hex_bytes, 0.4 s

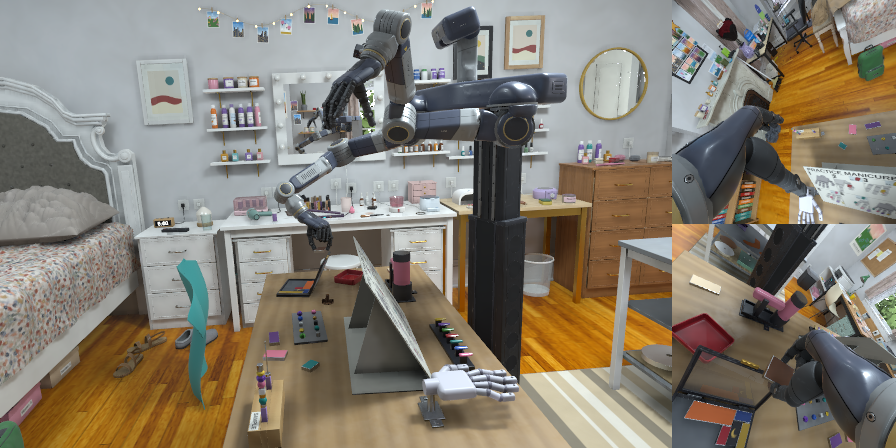R -73 421 1557, 5 100 -6, 95 -6 -31, 21, tips 15 22 124, 15 72 125, 7 45 63, -10 43 56, -22 42 51. L 32 -7 1040, 0 100 0, 87 0 50, 96, tips 15 12 123, 21 -106 124, 4 -106 125, -13 -107 122, -28 -104 102. Base. Camera 595, -1 21 98, 100 5 0

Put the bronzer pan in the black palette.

7834B48947FD781D98EF1800800800800800800800800800800800800800800800800800800800800800000800800800800800800800800800800800800800800800800800800
